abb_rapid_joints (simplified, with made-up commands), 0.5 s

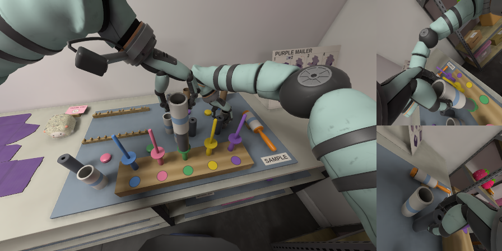R joints 115 24 -108 57 -123 132 -74, 580 -111 921, 0 0 -100, -27 -96 0, 30, tips 13 17 104, 18 60 105, 3 60 105. L joints 106 63 -53 114 136 -82 30, 408 37 1127, -1 -2 -100, -25 97 -2, 36, tips 14 -14 105, 18 -63 105, 3 -63 105. Torso joints 187. Base. Head 3 36. Camera 184 5 1304, 68 4 -73, 4 -100 -1
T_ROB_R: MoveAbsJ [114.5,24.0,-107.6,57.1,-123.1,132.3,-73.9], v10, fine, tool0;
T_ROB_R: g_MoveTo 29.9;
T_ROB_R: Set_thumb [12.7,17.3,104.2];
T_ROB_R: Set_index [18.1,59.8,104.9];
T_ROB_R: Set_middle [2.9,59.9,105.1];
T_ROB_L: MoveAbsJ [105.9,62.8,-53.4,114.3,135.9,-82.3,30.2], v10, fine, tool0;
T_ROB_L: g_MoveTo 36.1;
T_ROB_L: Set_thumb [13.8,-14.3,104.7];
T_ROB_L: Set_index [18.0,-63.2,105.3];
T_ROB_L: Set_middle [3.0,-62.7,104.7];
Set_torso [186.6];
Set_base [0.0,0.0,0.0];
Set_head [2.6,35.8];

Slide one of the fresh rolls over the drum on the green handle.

T_ROB_R: MoveAbsJ [114.5,23.9,-107.7,56.9,-123.1,132.3,-74.0], v10, fine, tool0;
T_ROB_R: g_MoveTo 15.0;
T_ROB_R: Set_thumb [12.8,21.6,103.5];
T_ROB_R: Set_index [17.9,57.2,104.3];
T_ROB_R: Set_middle [3.0,58.2,104.6];
T_ROB_L: MoveAbsJ [105.9,61.0,-54.2,113.5,134.3,-81.9,30.5], v30, fine, tool0;
T_ROB_L: g_MoveTo 21.0;
T_ROB_L: Set_thumb [14.5,-22.5,103.6];
T_ROB_L: Set_index [17.3,-58.5,104.6];
T_ROB_L: Set_middle [3.0,-60.4,104.1];
Set_base [0.1,-0.1,0.0];
Set_head [2.6,35.6];
